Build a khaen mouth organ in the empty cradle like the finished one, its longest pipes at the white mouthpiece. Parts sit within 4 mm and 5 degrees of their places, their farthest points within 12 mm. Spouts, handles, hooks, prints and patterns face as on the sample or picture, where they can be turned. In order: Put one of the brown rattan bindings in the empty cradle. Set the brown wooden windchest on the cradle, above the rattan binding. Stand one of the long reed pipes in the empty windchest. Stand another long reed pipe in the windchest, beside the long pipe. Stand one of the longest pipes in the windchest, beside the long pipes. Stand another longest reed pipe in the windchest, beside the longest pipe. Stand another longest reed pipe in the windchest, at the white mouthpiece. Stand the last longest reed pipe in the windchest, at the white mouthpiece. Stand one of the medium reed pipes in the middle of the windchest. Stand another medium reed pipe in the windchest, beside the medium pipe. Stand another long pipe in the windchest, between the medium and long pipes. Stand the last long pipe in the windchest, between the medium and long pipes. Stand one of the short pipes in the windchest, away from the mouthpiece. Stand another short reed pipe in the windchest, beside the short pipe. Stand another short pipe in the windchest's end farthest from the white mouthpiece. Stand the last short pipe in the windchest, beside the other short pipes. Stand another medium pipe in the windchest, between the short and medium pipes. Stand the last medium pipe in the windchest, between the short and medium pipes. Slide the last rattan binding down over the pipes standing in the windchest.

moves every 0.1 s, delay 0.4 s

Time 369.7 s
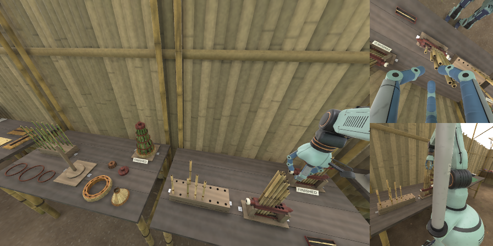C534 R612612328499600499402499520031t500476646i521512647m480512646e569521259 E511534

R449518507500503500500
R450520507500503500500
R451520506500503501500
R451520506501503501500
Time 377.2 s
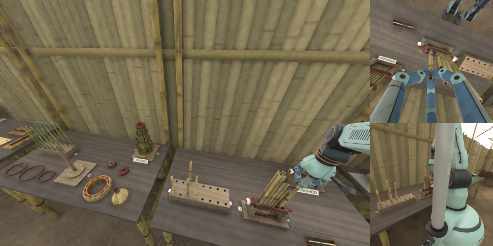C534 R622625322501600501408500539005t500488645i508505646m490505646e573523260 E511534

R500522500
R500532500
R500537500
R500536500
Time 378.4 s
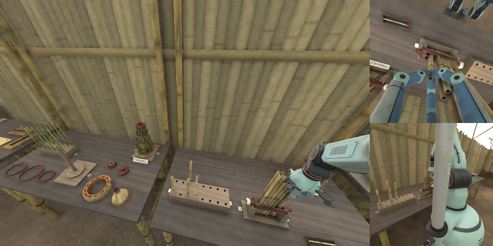C534 R622647322501600501408500539005t500488645i508505646m490505646e579530268 E511534

R500500500t500505498i495496497m506496497
R500499500t500499500i501501500m499500500
Rt500498500i502501500m498501500
R500499500
R500494500
R500490500
R500489500
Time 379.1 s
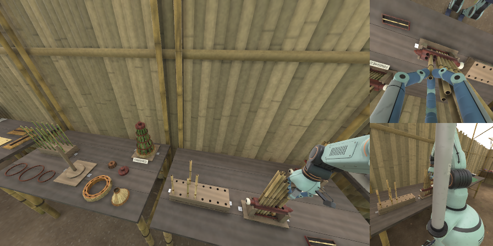C534 R622647322501600501408500539008t500487646i509505646m489506646e579530268 E511534

R500490500i502501500
R500494500i503502500m499501500
Rt500499501
Ri502501501m499501501
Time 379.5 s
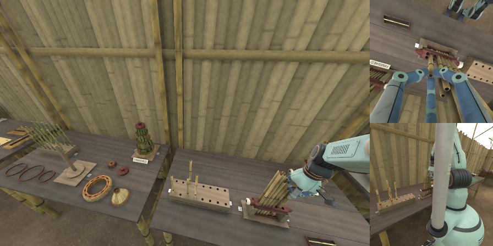C534 R622644322501600501408500539011t500486646i510506646m488507646e578528267 E511534

hold
Rt500505500i497498500m503498500
R500501500i496497500m504498500
R500502500t500505500i496497500m504498500
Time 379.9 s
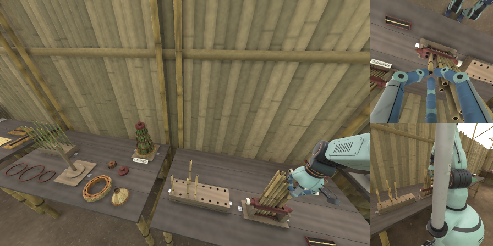C534 R622642322501600501408500539014t500485646i513508646m487507646e578528266 E511534

Rt500505500i496498500m504498500
R500501500t500505500i495498500m504498500
R500504500t500505500i495498500m505497500
R500508500i495497500m505497500
R500511500t500504498i495497497m505497497
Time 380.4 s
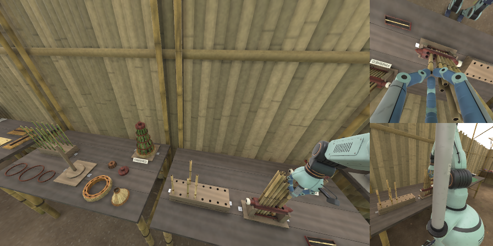C534 R622642322501600501408500539005t500490647i510505647m490506647e578528266 E511534

R500512500t500507496i492494494m508495494
R500512500t500508496i490494494m509494494
R499511500i491494495
R499508500t500508497i490494495m510494495
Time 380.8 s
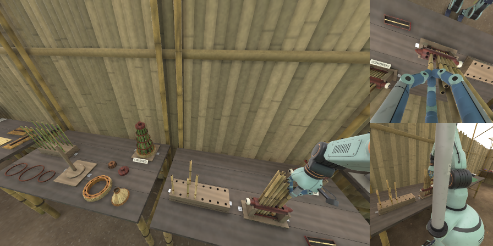C534 R622644322501600501408500539000t500494647i507505648m493505648e579529268 E511534

R500504500t500507497i491494495m509494495
hold
hold
R500493500t500504498i493495496m507495496
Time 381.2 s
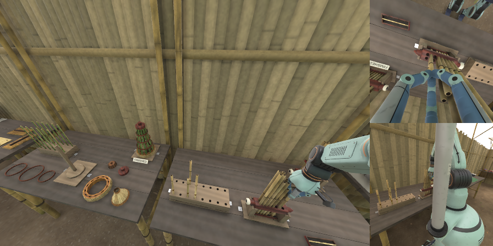C534 R622648322501600501408500539000t500495647i506505647m493505647e579530269 E511534

R500481500t500495499i502500498m498500498
R500465500t500487500i511505499m489505499
R500453500t500483500i514507499m486507500
R499446500
R496448501
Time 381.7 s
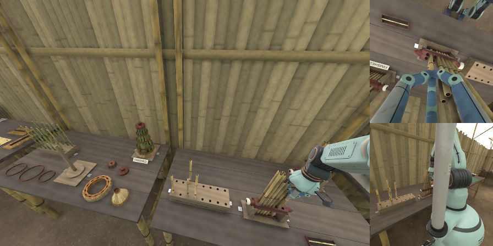C534 R621647322501600501408500539000t500494647i506505647m493505647e579530268 E511534

R487452503499501500500
R476459505499502500500m499501500
R463473507500505500500
R452487508500508500500
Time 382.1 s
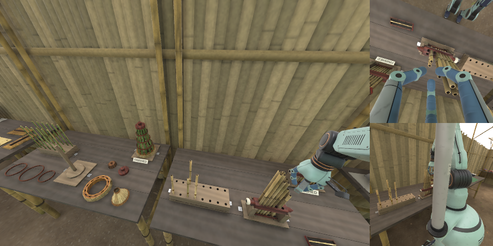C534 R621625322501600501408500539028t500477647i519511646m481511647e572522259 E511534

R447499509500509501500
R447506510500508501500
R446509510500507501500
R447509510500507501500
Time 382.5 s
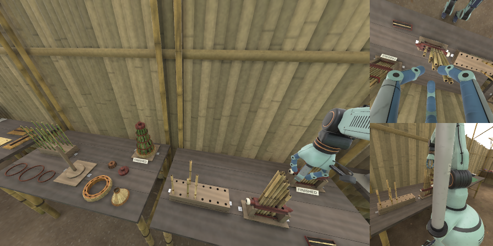C534 R608610325502600501410501544031t500476647i520511646m479512647e564518253 E511534

R447510510500507501500
R447510509500507501500
R446510510500508501500
R446509510500508501500
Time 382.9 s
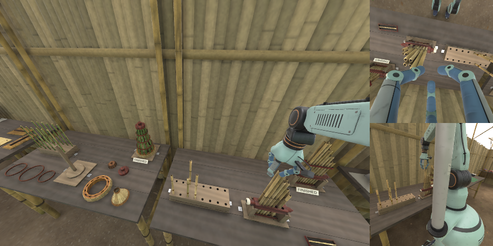C534 R585612329502600501416501555031t500476647i521512646m479512647e557517252 E511534

R447509510500507501500
R447509510500507501500
R446510510500507502500
R447509510500507502500
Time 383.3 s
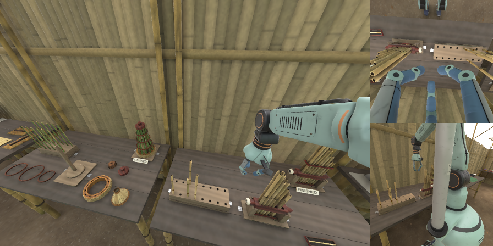C534 R564616333502600500422501563031t500476647i521512646m479512647e554517254 E511534

R447509510500508501500
R446509510500508501500
R447509510501507501500
R448511510501507501500
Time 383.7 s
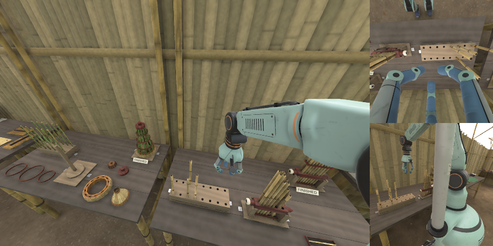C534 R541620337501600500430501571031t500476647i521512646m479512647e548519259 E511534

R455518508500506501500
R466526507500505501500
R481537504
R493543501
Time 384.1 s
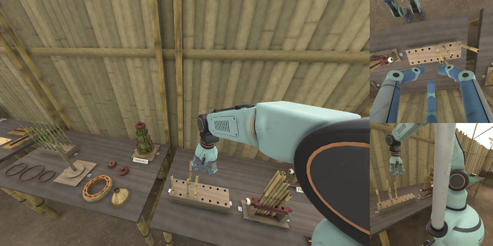C534 R515624342501600500439500579031t500476647i521512646m479512647e538525268 E511534

R499536500
R500525500
R501513500
hold
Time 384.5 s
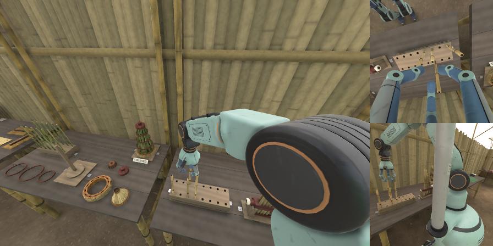C534 R503635344501600500444500583031t500476647i521512646m479512647e533530274 E511534

hold
hold
hold
R500505500t500506500i496498501m505497500
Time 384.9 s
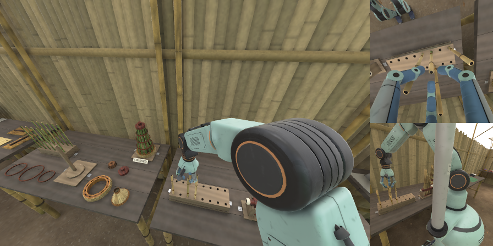C534 R502647344500600500444500583031t500476647i521512646m479512647e531534279 E511534

R500510500
R500511500t500506500i496498500m505497500
R500509501t500506500i494497500m505497500
R500505500t500506500m505497500
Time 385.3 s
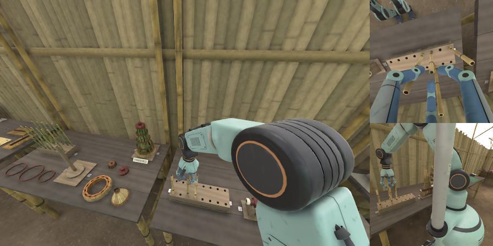C534 R502648344500600500444500583030t500477647i520511647m480511647e531534279 E511534

Rt500506500i495497500m505497500
Rt500506499i494497499m505497499
Rt500506499i495497499m505497499
Rt500504498i495497497m505497497
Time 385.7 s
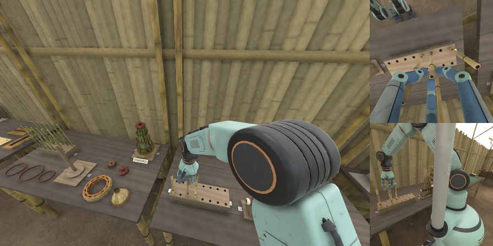C534 R502651344500600500444500583015t500486647i514508647m486508647e530535281 E511534

R500499501t500510494i486492491m514492491
R500491500t500517489i478487484m522487484
R500481500t500519489i476486483m524487483
R500468500t500518489
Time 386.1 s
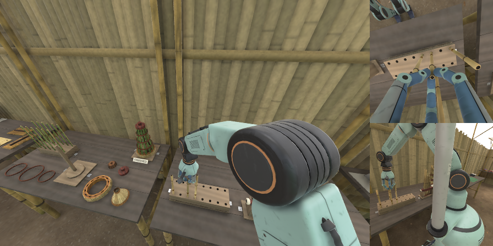C534 R502651344500600500444500583008t500490647i512507648m489506647e530535281 E511534

R500458500
R500455500t500517490
R500458498
R503469492499499500500
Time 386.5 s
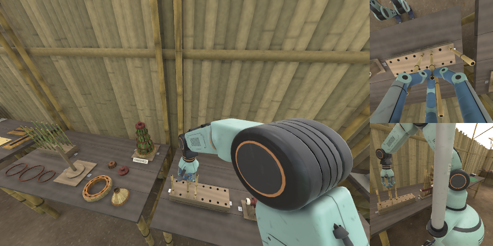C534 R502643344500600500444500583005t500491646i510506646m490505646e531532277 E511534

R509479484499496500500
R518488477500493500500
R527493474500491500500
R539495478500490500500
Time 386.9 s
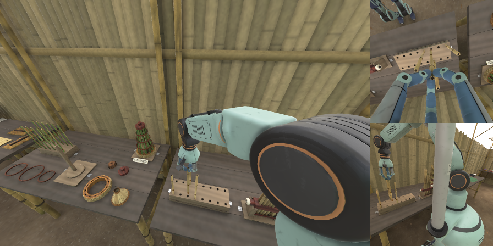C534 R503626343500600500443500582005t500491646i510506646m490505646e534527270 E511534

R548495486500489499500m524489484
R552494491500488499500
R553494492499488500500
R554494491499488500500
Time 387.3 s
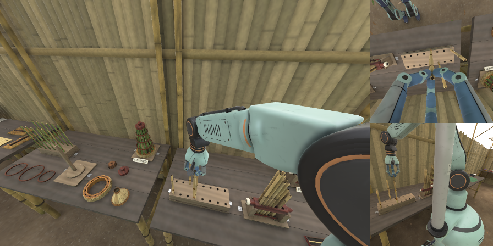C534 R515622333499600501433499575005t500491646i510506646m490505646e541520259 E511534

R553494491500488499500
R553494491500488499500
R553494492500488499500
R553494492500488499500
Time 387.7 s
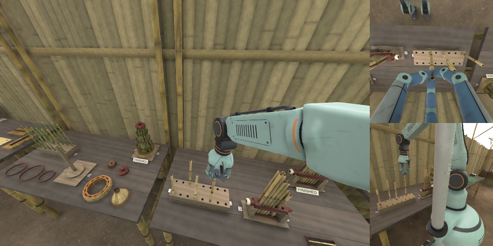C534 R535619329499600500422499563005t500491646i511506646m490505646e547517253 E511534

R552495492500489499500
R554495491500488499500
R554494491500488499500
R553496492500488499500
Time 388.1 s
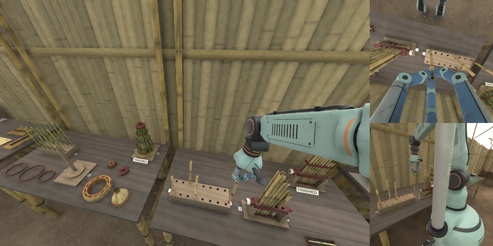C534 R561616325499600500411499546005t500491646i511506646m490505646e553515247 E511534

R553498492500488499500t500516490m525490483
R554499492500488499500
R555500492500488499500
R554500493500489499500
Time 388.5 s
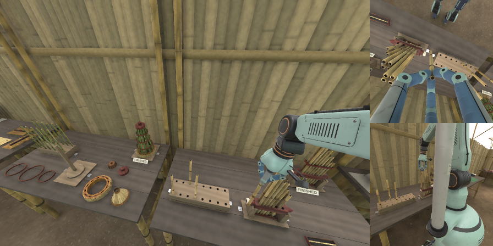C534 R584614321498600501404498529005t500491646i511506646m490505646e557515246 E511534

R552501494500489499500
R545501497500490499500
R537501499500492499500i476487482
R524506499500495499500
